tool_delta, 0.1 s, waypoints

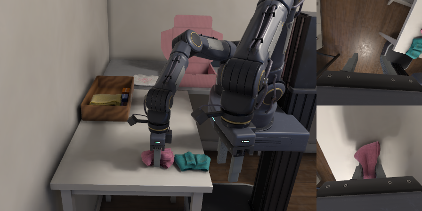R 16 588 821, 0 100 0, 4 0 100, 26. L 175 414 557, 0 100 0, -18 -1 98, 59. Base. Camera 1371, 1 42 91, 100 -3 0

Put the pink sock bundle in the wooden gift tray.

R502500487500499500499 L500501500500500501500 B500500500
